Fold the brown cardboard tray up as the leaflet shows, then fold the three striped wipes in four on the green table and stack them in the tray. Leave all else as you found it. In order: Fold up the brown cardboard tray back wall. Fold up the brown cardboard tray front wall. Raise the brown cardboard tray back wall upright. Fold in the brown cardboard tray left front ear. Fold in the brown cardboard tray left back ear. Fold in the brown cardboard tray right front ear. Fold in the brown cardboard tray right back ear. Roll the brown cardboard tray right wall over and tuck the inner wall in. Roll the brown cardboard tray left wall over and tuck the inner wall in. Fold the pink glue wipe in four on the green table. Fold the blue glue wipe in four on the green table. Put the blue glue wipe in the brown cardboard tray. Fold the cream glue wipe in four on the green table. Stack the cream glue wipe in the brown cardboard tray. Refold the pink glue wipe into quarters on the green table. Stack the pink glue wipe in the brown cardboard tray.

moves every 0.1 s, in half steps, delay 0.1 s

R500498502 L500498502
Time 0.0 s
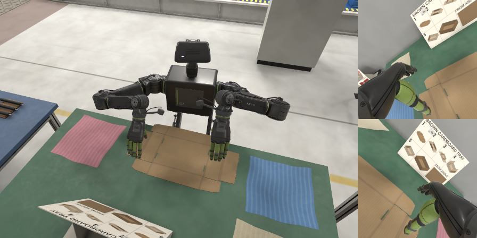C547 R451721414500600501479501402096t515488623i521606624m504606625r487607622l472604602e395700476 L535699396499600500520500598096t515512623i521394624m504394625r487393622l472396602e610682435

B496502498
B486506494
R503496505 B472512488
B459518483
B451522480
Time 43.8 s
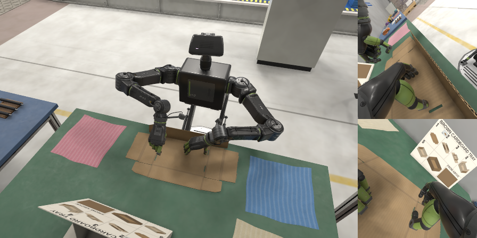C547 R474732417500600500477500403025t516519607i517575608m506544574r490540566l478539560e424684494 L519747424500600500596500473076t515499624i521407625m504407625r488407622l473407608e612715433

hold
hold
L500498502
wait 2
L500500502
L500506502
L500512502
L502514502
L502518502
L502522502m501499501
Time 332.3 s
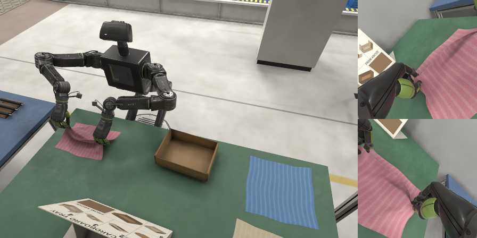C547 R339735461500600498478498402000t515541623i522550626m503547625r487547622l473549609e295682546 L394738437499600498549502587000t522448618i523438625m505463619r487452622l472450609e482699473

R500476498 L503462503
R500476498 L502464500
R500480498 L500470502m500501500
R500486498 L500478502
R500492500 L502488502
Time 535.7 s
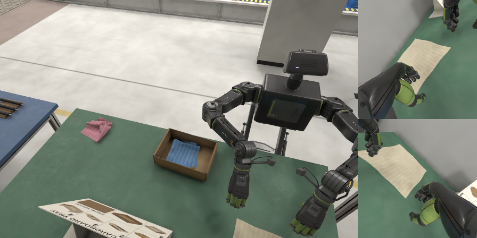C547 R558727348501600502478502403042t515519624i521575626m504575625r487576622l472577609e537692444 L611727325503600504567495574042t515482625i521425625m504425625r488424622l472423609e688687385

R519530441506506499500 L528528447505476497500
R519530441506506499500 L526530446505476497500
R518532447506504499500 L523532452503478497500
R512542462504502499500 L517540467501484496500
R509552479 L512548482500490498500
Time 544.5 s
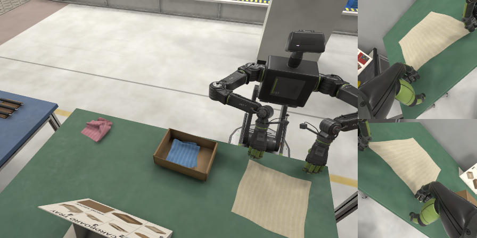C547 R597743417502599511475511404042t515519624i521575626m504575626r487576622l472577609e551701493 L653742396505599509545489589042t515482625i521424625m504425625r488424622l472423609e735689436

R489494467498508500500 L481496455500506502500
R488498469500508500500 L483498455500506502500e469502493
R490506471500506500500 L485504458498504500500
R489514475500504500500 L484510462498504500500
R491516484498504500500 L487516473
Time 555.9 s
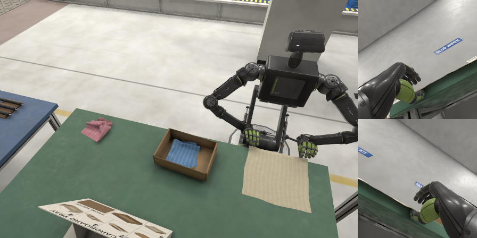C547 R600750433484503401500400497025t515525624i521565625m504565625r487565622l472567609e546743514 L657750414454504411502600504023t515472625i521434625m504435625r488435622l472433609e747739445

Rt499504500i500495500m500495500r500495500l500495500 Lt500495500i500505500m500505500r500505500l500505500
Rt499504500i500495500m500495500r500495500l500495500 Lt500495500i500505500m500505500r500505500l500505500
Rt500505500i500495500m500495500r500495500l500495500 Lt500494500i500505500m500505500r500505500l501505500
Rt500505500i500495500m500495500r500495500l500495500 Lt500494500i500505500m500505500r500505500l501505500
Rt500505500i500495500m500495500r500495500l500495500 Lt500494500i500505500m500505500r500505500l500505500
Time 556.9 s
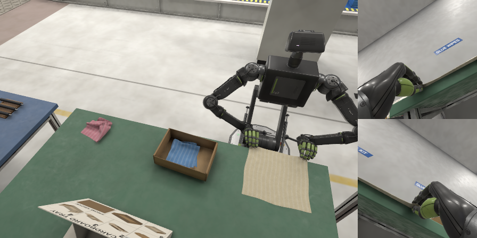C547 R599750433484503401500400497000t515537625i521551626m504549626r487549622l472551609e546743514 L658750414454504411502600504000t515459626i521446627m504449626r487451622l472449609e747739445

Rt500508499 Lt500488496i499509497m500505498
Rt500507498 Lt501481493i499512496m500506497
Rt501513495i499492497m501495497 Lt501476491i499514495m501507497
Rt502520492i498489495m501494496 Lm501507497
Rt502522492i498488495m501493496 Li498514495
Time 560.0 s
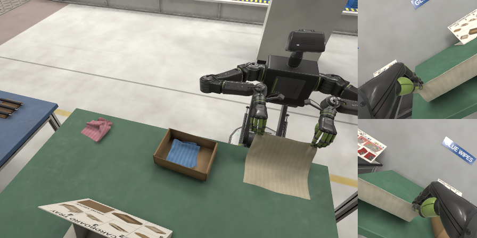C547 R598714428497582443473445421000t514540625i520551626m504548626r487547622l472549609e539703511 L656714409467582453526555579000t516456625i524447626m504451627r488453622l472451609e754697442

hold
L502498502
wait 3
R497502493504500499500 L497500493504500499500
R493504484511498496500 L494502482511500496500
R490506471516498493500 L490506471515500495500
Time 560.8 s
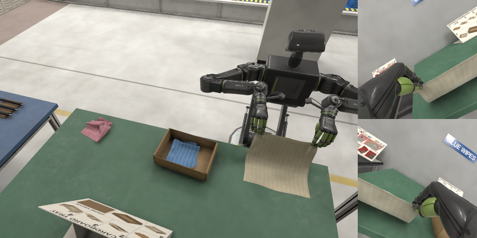C547 R598714427498584446472448419000t514540625i520551626m504548626r487547622l472549609e539702510 L655714408468584456527552581000t516455625i524447626m504451627r488453622l472451609e754696442

R488508463520500494500e510488484 L487508465520500494500
R486508458522500492500 L486510460522500492500
R486508460522500492500 L486510460522500492500e472484490
R486510462520500494500 L486510462520500492500e472484490
R486512462520500494500 L486510462518500494500
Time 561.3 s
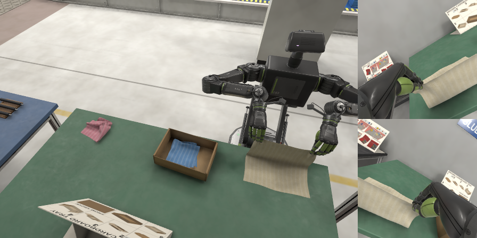C547 R594717418505593463470466411000t514540625i520551626m504548626r487547622l472549609e542700505 L652717399474593473530535589000t516455625i524447627m504451627r488453622l472451609e748694439

R486514462518500494500 L486514462518500494500
R488514463515500495500 L488514461515498495500
R488514463513500495500 L488516463513498495500
R488514463513500495500 L488516463513500495500
R486516462515500495500 L488514463515500495500
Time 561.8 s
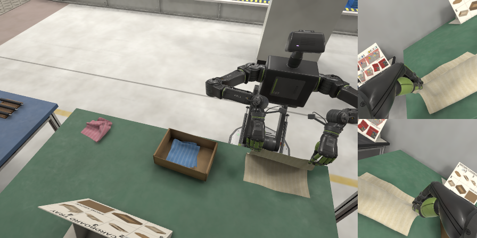C547 R591722407510597479469483406000t514540625i520551626m504548626r487547622l472549609e547700498 L648722388480597488531518594000t516455625i524447627m504451627r488453622l472451609e739694436

R488518463515500495500 L488514463515500495500
R487520465515500495500e527494469 L487518465515500495500
R489522467515500497500 L489522467513500495500
R490524471513500497500 L490526471513500495500
R491530474513500497500 L489530473513500495500
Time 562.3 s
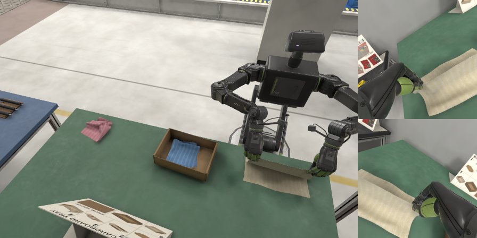C547 R587728397515599494469499405000t514540625i520551626m504549627r487547622l472549609e553699490 L645727379485599503532502595000t516455625i524447627m504451627r488453622l472451609e729695433

R491532474513500497500 L489532473513500497500
R491532474513500497500 L491530474513500497500
R493532476511500494500 L493532476513498497500
R492534478511500496500 L492532478511498494500
R492534482511500498500 L492534480509500496500
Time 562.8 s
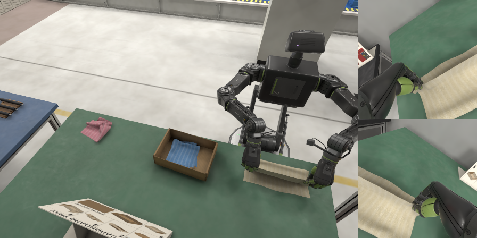C547 R585737390519598507469513406000t514541625i520551626m504549627r487547622l472549609e562702482 L642736371489598517531488594000t516455625i524447627m504451627r488453622l472451609e717699431

R493534484509500498500 L494536482509500498500
R496530489507500497500 L497530487507500497500
R499522494504502499500 L497518493505500497500
R500508498 L500508498
R500500500500500500500
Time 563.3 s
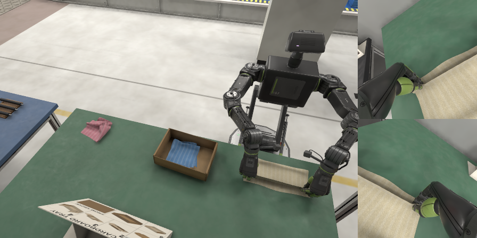C547 R583746386522597515469521407000t514541625i520551626m504549627r487547622l472549609e569705477 L641745367492597525531479593000t516455625i524447627m504451627r488453622l472451609e707702431

L502498502
hold
Rm500493496l500501500
Rt502509496i501495498m500501498r499506501l498506501 Lt500491496i497507497m500499498r499494501l499494501
Rt501493499i501513501m500514499r500514501l498517501 Lt500510500i498489501m500486499r499483501l498487501
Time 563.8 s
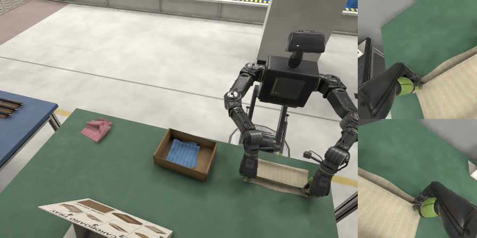C547 R583746386522596515469521407000t514541625i520551626m504549627r487547622l472549609e570705476 L641745367492597525531479593000t516455625i524447627m504451627r488453622l472451609e707703431

Rt501481500i501520500m500525501r500523500l499523500 Lt500519500i498483500m500481500r500476500l500475500
Rt500478500i500520499m501521500r500517499 Lt500526499i499481498m501479499r500479500l501480499
Rt500484501i500513499r501509499 Lt500520499i499487498r501489499
Rt500494500r500507499l502506499 Lt500510499r501495499l501495499
Lt500503500i500499500m500498500
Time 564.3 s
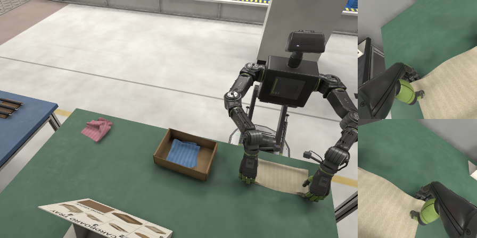C547 R583746386522597515469521407036t515521624i521572625m504572626r487569622l471572610e570705476 L641745367492597525531479593033t515477624i521428625m504428625r487427622l472426609e707703431

Rr500504500 Lr500499500
hold
hold
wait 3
R498496498496500501500 L498496498495500503500
R497494493491500502500 L495494493491500504500
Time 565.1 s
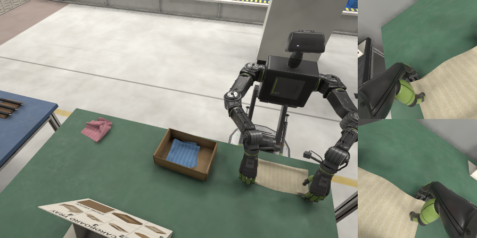C547 R583746385521597515469521407038t515520624i521574625m504573626r488574622l473576609e570705476 L641745367492597524531479593038t515480624i521427625m504426625r488426622l472424609e707703431

R495494487485500505500 L497494487487500505500
R493492484482500506500 L495492485482500506500e513498499
R495486487485502505500 L495488487483500504500
R498480489487500505500 L496482489487500503500
R497476493489500504500 L499478494489500504500
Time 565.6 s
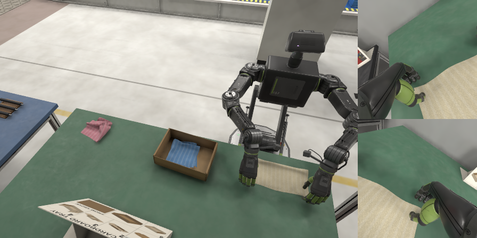C547 R581744381517598502468507405038t515520624i521574625m504573626r488574622l473576609e567706478 L639743362487599511531493595038t515480624i521427625m504426625r488426622l472424609e710702431

R497474497491500502500 L501474496491500504500
R498476500493500503500 L502478498493500503500
R500482500494500501500 L500484500496500501500
L500490500
hold
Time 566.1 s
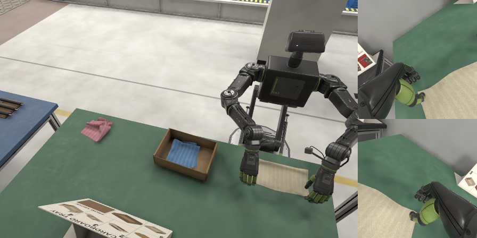C547 R581739379515599495469500405038t515520624i521574625m504573626r488574622l473576609e565704479 L639739361485599505531500595038t515480624i521427625m504426625r488426622l472424609e712701431

hold
hold
R500488508500500502500t500494500i500505500m500506500r500506500l500506500 L499492506498506500500t500506500i500494500m500494500r500494500l500494500
R499478516499498506500i500506500 L494488511498514498500t500518500i500482500m500482500r500482500l500483499
R496466526496496507500e478480518 L488482516497522495500t500526501i500471500m500473501r500475501l499475494
R495462532496494507500 L484480519497528493500t500525499m500474500r500475500l500479493
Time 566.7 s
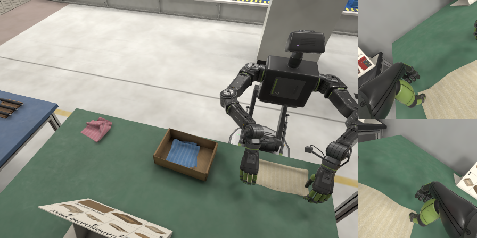C547 R581737381513599494469499405046t515516624i521577625m504577626r488578622l473581609e564703480 L638737361486599505536500593051t515486624i521420626m504420625r487419622l472417609e712700431

R494460536496494507500 L483480521497530493500t500517498r500484499l501490495
R492464537496496507500 L483484523497530495500i500495499r500492499l500494497
R491470541494496507500 L482490525497530497500
R490478545492496509500 L480498528497532497500
R489482549492498509500 L478500528496532499500
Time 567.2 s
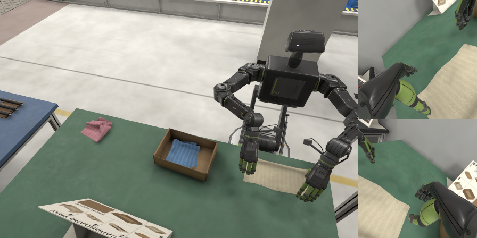C547 R578728390507599490474492404050t515514624i521579625m504579626r488580622l473582609e555699488 L633734366493600505560501580096t515512623i521396625m504394625r487393622l472396602e710699431

R489480551492498509500 L480500528496530499500
R488480548490498508500 L480500528496530499500
R488480548490498508500 L480502528496532499500e488504499
R489482549492498507500 L480502526496532499500e489502502
R489482549492498507500 L482500527496530499500
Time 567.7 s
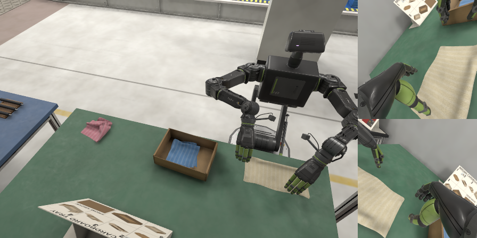C547 R575723402499598481477481405050t515514624i521579625m504579626r488580622l473582609e545699500 L627735374496600503581502558096t515512623i521396625m504394625r487393622l472396602e708701431

R491486549490496506500 L482500527498530500500
R493492552489496506500e472500553 L480500526498530500500
R495498552487496505500 L480502528496530499500
R497500553485496503500 L480504528497530497500
R499502553485496503500 L480514528498530500500
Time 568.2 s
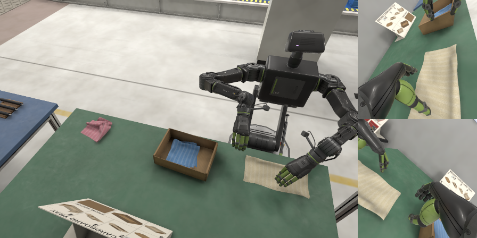C547 R572720416493595471481470407050t515514624i521579625m504579626r488580622l473582609e537700514 L622735381497600500594503533096t515512623i521396625m504394625r487393622l472396602e704703432

R499500553485496503500 L480524526500530500500
R499502553485496501500 L482532525500530500500
R499502551487496501500 L483532523500528500500
R499502543489496502500 L490530516500516500500
R500500531491496502500 L498524508
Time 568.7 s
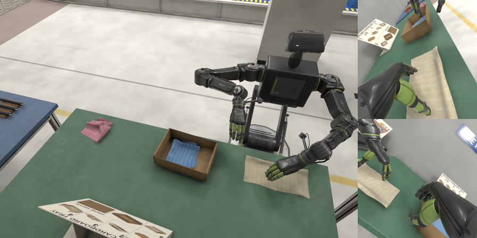C547 R571721429493590457485457411050t515514624i521579625m504579626r488580622l473582609e532704531 L616742387498600500600502505096t515512623i521396625m504394625r487393622l472396602e698708433

R502498517 L502514502
hold
hold
hold
L503498503
L503502503
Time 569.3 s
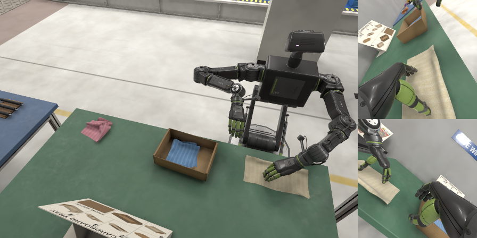C547 R571722433493588454487453413050t515514624i521579625m504579626r488580622l473582609e531705537 L615746388498600500600502503096t515512623i521396625m504394625r487393622l472396602e697710433

L502508500
R502498500 L502510500
L502510502
L502506500
L504506501
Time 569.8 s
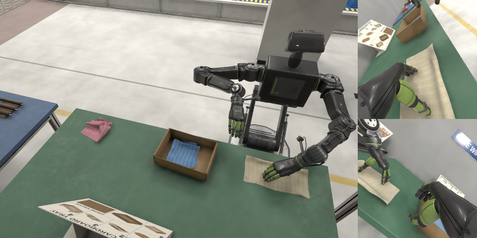C547 R571721433493588454487453413050t515514624i521579625m504579626r488580622l473582609e531705537 L615748388498600500600502503096t515513623i521396625m504394625r487393622l472396602e698711433

hold
hold
hold
L502504500500496500500t500499500
L502504498500490500500
L503504497500480500500
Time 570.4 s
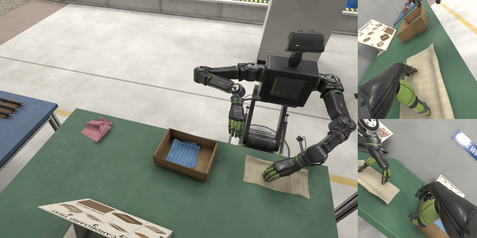C547 R571722433493588454487453413050t515514624i521579625m504579626r488580622l473582609e531705537 L615748388498600500600502505096t515513623i521396625m505394625r487393622l472396602e698711433

L503504497500472500500t501498501m499500500
L503504497502468498500
L500504498502468498500
L501504496500466500500t502498501
L503504497500466500500m499501501
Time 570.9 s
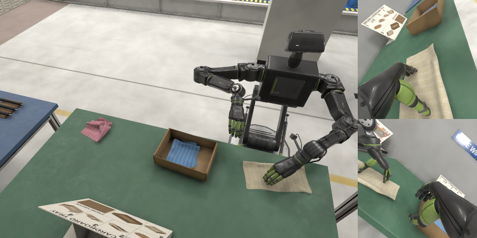C547 R571722433493588454487453413050t515514624i521579625m504579626r488580622l473582609e532705537 L614748387498600500595502530096t514513623i521396625m504393625r487393622l472396602e702711432

L503504497500466500500t502498501
L503504497500466500500t503498501
L501504496500466500500m499502501
L501504496500468500500
L500506498500466500500
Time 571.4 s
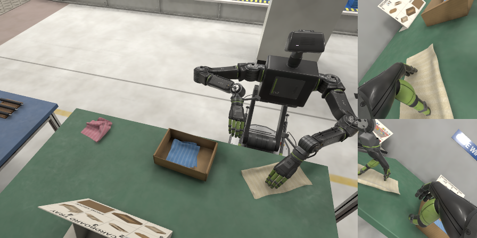C547 R571721433493588454487453413050t515514624i521579625m504579626r488580622l473582609e532705537 L614748386498600499581503558096t515512623i521396625m504393626r487393622l472396602e704709431

L502506498500466498500m500502500
L502504498500466498500t502498501
L502504498500464500500
L502504500502464500500
L503504503502464500500
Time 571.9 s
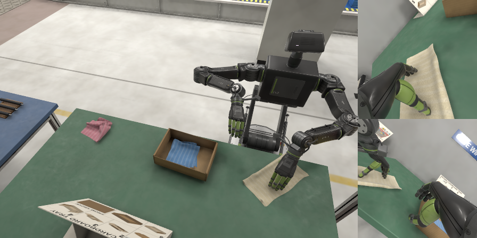C547 R571722433493588454487453413050t515514624i521579625m504579626r488580622l473582609e531705537 L614748385498600498560503580096t515512623i521396625m504394625r487393622l472396602e702707432

L504504501500464500500
L504504501500464498500t501498500
L502504502500464498500
L502506500500462500500
L504504501500462500500t500499500
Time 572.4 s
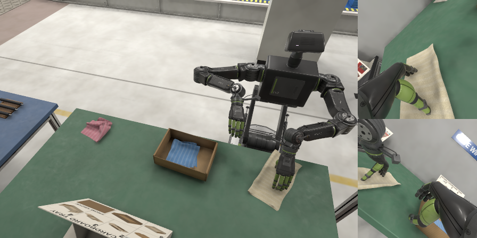C547 R571722433493588454487453413050t515514624i521579625m504579626r488580622l473582609e531705537 L614748385499600498531502595096t516511623i521396625m504394625r487393622l472396602e696705433

L504504501500464498500t500499501
L505504505500464498500
L506504511500466500500
L507504514500474500500t501499500m499501500
L507504516500486500500t502500500
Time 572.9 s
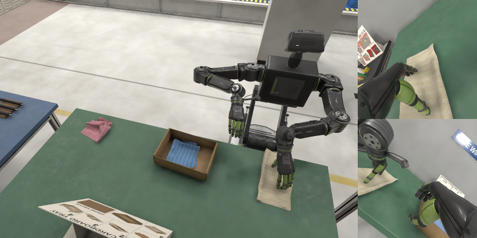C547 R571722433493588454487453413050t515514624i521579625m504579626r488580622l473582609e532705536 L614748386500600498500502600096t514511623i521396625m504394625r487393622l472396602e689704435

L506504518
L508504518
L507504514
Lt500500499
L503504505t500501499m501500500
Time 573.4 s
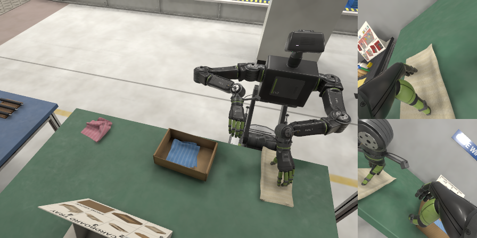C547 R571721433493588454487453413050t515514624i521579625m504579626r488580622l473582609e532705536 L615748389500600498496502600096t516512623i521396625m503394625r487393622l472396602e690704435

Lt499502499m501500501
Lt499503499
Lt499505498
Lt499503498
Lt500501499
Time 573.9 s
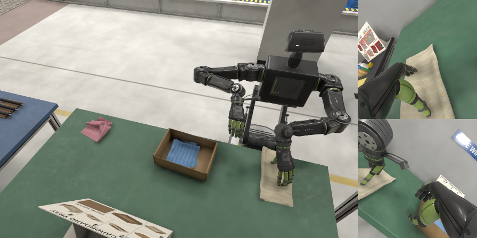C547 R571721433493588454487453413050t515514624i521579625m504579626r488580622l473582609e532705536 L615748390500600497496503600096t515516621i521396625m504393625r487393622l472396602e690705435

Lt500497502
R506498501498500500500 L503498503t500496503
R514500501497500497500 L505488507504500499500
R524502501495500493500 L506476510502502500500t500497501
R536504502490500490500 L512462513495506505500m500500499
R535506501490500492500 L516462512492508507500
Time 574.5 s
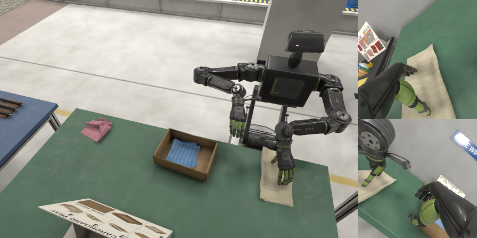C547 R573722433495588452485452414050t515514624i521579625m504579626r488580622l473582609e532706536 L616746391500600498496502600096t515512623i521396625m504394626r487393622l472396602e690703435

R520502502 L511478506
Lt500501500
hold
R502498500
R504498501
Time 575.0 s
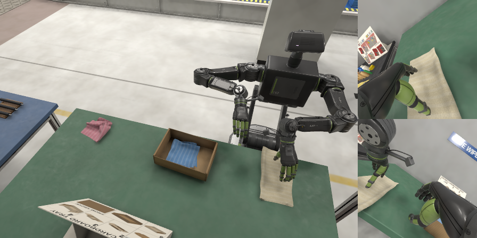C547 R578723433499585448483448416050t515514624i521579625m504579626r488580622l473582609e532707535 L617741392497600495500505600096t515513623i521396625m504394625r487393622l472396602e695702434

R512500501496500499500t500501500i500499500m500499500r500499500l499499500 L507490506497506503500t500489501i500510500m500511500r500511500l500508504
R527506500491500496500 L517480514490514510500t500487501i500512500m500513500r500512500l500509505
R537510498486500491500 L526470520485520513500t500486501i500512500m500513500r500511500l500510505
R542512497484498490500 L530468523483524515500t500491501i500511500m500513500r500511500l500512503
R541514499482498490500e503518484 L527474524482522517500t500492500i500513500m500512500r500511500l501511502e571498493
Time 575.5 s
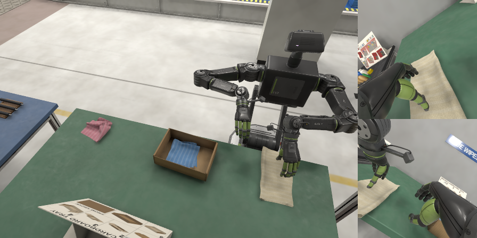C547 R582724432502582443482444419048t515515624i521579625m504578626r488579622l472581609e532710533 L620738394491599489509512599080t515502624i521408625m504406625r487405622l472405607e703702432

R543514499482500490500 L528484531480518516500t500495499i500511500m500512500r500511500
R541512499483500492500 L527490535478516516500t500499498i500505500m500505500r500509500l500505500
R541514501483498494500 L529496537478514518500t500492499i500502500m500504500r500505500
R540518505482496496500 L529498537478514518500t500492500i500505500r500503500
R539520508480494498500 L528498539478514518500t500498500i500501500
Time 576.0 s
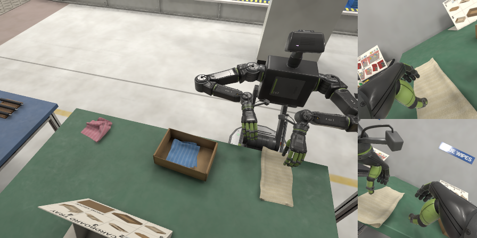C547 R593728431508571430478433429048t515515624i521579625m504578626r488579622l472581609e533716528 L626734402473592472522534591057t515492625i521421625m504420625r488420622l472418609e722704431

R537520510480494500500 L526498538478514518500t500496500i500502500m500501500
R538520512480494500500e503524495 L527500536478514518500t501482497i499508499m500506499e553524511
R538522512479494502500e512540492 L525502536478512518500t500496500i500501500m500501500e550526513
R538522512479492502500 L525504538478512518500t500502500i500497500m500499500e544534516
R536524512482492500500 L522512540476510517500e535542516
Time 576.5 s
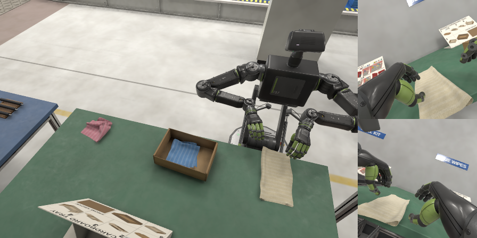C547 R604733434513557419481421442048t515515624i521579625m504578626r488579622l472581609e536726526 L633733411454578458525557578035t516476623i521428625m504424625r488421622l472419609e736711434

R536520512480494500500 L520514539472508516500
R535524510479494502500 L518518539472508516500
R527524508479496504500 L516518538472508516500
R521528509480496506500 L516520538472506516500
R516530510480498506500 L514520538472506514500e517542518
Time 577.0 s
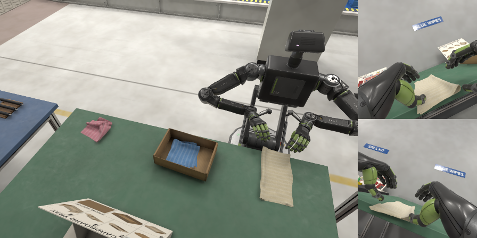C547 R613740436517541410485411457048t515515624i521579625m504578626r488579622l472581609e540739525 L638737421439558445521578559048t515485624i521422625m504421625r488421622l472419609e745724439

R513530507478498506500 L514524532472506514500
R511532506478498506500 L509532522470504514500
R509530504480498506500 L506542518471504512500
R509528504480498506500 L505546515469504512500
R506522499478500506500e513516488 L502542509469502512500e486534509
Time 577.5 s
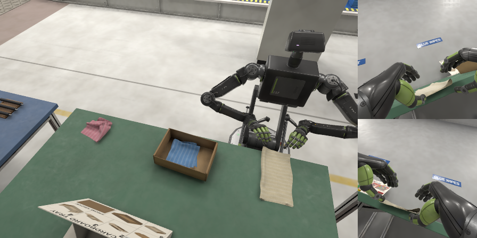C547 R616748437517524404492404474048t515515624i521579625m504578626r488579622l472581609e545748526 L640745428431533436512593535048t515485624i521422625m504421625r488421622l472419609e748737444

R502514492478500508500 L500536502469500512500
R498506489482500506500 L497524493473500511500
R498502491487500505500 L496514491478500506500
R499502496491500502500 L497506493485500503500
R498500498496500501500 L499500496
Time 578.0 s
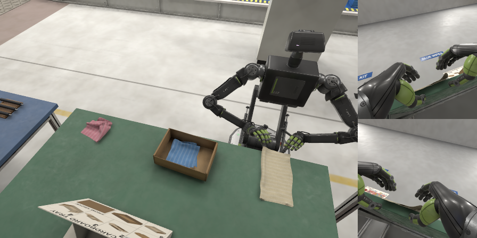C547 R617751435517508402497400491048t515515624i521579625m504578626r488579622l472581609e548751523 L640753428428509431503599510048t515485624i521422625m504421625r488421622l472419609e744744446

hold
hold
hold
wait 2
R500498498 L500498498
R499496494 L499496496500502502500
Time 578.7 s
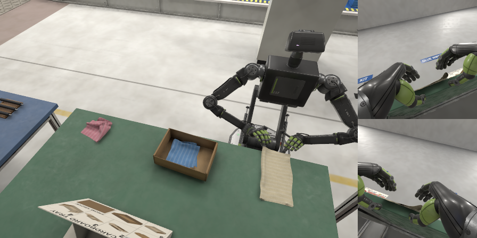C547 R616752435517506402498400493048t515515624i521579625m504578626r488579622l472581609e548751523 L640753427428507431503600507048t515485624i521422625m504421625r488421622l472419609e743744446

R498496491498500500500 L500496492498502502500
R498496491498500502500 L498496489
R498496491498500502500 L498496489
R498496489 L498494491498500502500
R498496489 L498494491
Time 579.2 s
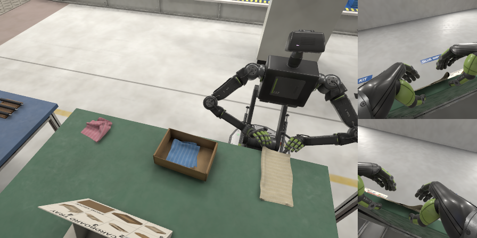C547 R616751433516505401498400495048t515515624i521579625m504578626r488579622l472581609e548751521 L639752425427506431502600506048t515485624i521422625m504421625r488421622l472419609e743744445

R498496491498500500500 L498496491
R498496491 L498496489498500500500
R498496489498500502500 L498496489
R498496489 L498494491498500502500
R497496493 L497494493
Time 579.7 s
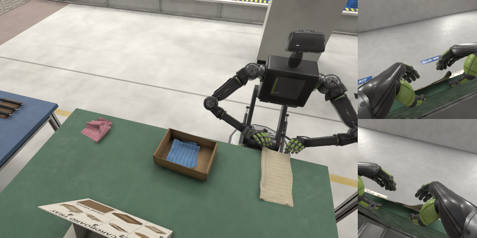C547 R615750430517504401498400496048t515515624i521579625m504578626r488579622l472581609e549751520 L639751422427504431502600504048t515485624i521422625m504421625r488421622l472419609e742743445

R499496496 L499496494
hold
hold
hold
R502496500t500505500i500495500m500495500r500495500l500494500 L500496502t500495500i500505500m500504500r500505500l500504500
R502494500 L500492502
